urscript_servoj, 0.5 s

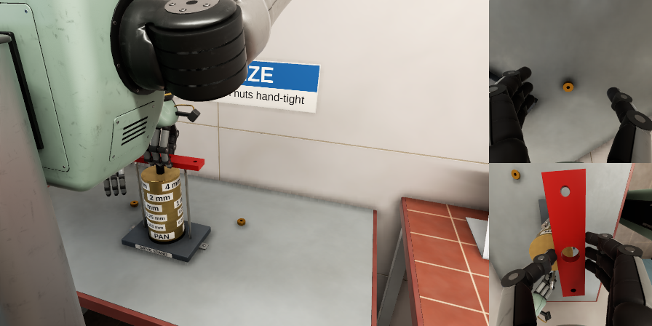R joints 110 9 -104 129 -69 8 24, 324 -1 300, -1 1 -100, -100 -9 1, 36, tips 0 -27 144, 23 27 146, 0 26 146, -23 26 146. L joints 89 47 -124 104 -57 -9 -1, 460 286 104, -1 1 -100, 83 56 0, 109, tips 0 64 145, 23 -62 147, 0 -63 146, -23 -63 147. Torso joints 861. Base. Camera -329 -433 650, 85 29 -43, 33 -94 1
servoj([1.9122, 0.1658, -1.8209, 2.2528, -1.1971, 0.1483, 0.4107]) # right
rq_move(182) # right
set_thumb([0.000, -0.027, 0.144]) # right
set_index([0.023, 0.027, 0.146]) # right
set_middle([0.000, 0.026, 0.146]) # right
set_ring([-0.023, 0.026, 0.146]) # right
servoj([1.5559, 0.8201, -2.1635, 1.8105, -0.9977, -0.1503, -0.0220]) # left
rq_move(34) # left
set_thumb([0.000, 0.064, 0.145]) # left
set_index([0.023, -0.062, 0.147]) # left
set_middle([0.000, -0.063, 0.146]) # left
set_ring([-0.023, -0.063, 0.147]) # left
set_torso([0.861])
set_base([0.000, 0.000, 0.0000])

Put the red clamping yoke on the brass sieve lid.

servoj([1.8845, 0.0315, -1.8037, 2.1146, -1.1959, 0.1560, 0.5061]) # right
rq_move(212) # right
set_thumb([0.000, -0.004, 0.135]) # right
set_index([0.023, 0.013, 0.143]) # right
set_middle([0.000, 0.012, 0.142]) # right
set_ring([-0.023, 0.013, 0.142]) # right
servoj([1.5553, 0.8184, -2.1631, 1.8108, -0.9976, -0.1515, -0.0202]) # left
rq_move(35) # left
set_thumb([0.000, 0.065, 0.145]) # left
set_index([0.023, -0.063, 0.147]) # left
